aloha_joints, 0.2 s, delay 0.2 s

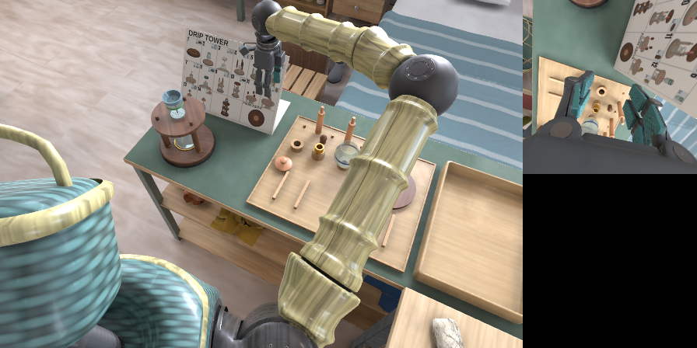R joints 115 33 58 84 114 76 -25, 857 -194 278, 0 0 -100, 92 -39 0, 60. Torso joints 687. Camera 1 -215 1065, 54 3 -84, 3 -100 -2
[2.016, 0.583, 1.010, 1.470, 1.983, 1.330, -0.439, 0.54, 0.687]

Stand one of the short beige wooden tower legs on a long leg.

[2.003, 0.686, 0.981, 1.418, 1.958, 1.340, -0.574, 0.49, 0.687]
